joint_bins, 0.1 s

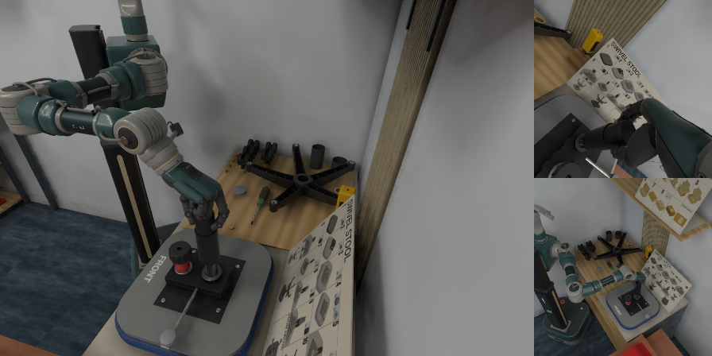R joints 89 146 -87 104 90 -54 -12, 97 -676 995, -7 -13 -99, 84 -54 1, 36, tips 15 20 124, 23 72 126, 7 70 125, -10 43 56, -22 42 51. Torso joints 671. Base. Camera 32 -1149 1429, 33 75 -57, 92 -39 2

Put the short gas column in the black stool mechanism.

128 128 128 128 128 128 128 103 128 127 128 128 129 128 128 129 128 128 128 128 128 128 128 128 128 128 128
